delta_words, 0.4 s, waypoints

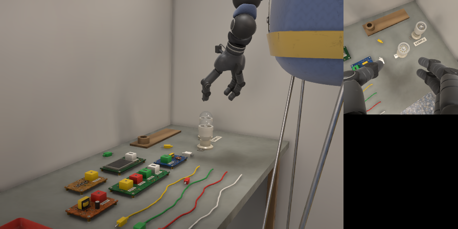R 169 180 1241, -20 87 45, 88 -5 48, 79, tips 0 -52 176, 15 50 178, -15 50 178. Base. Camera 408, 0 20 98, 100 -2 0

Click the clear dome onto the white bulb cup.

done
